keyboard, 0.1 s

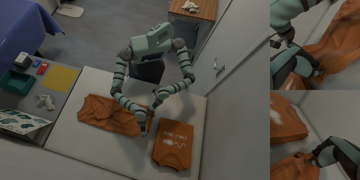R 77 1208 189, 3 99 -12, 9 -13 -99, 0, tips 13 30 105, 18 43 106, 3 42 106. L 137 1208 372, -6 99 -11, 61 12 78, 2, tips 13 -27 105, 18 -41 105, 5 -43 106. Base. Camera 1315, 1 91 42, 100 -1 0

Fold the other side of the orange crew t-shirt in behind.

R> r7 l1 x1 L> r7 x2 middle 1 1 0
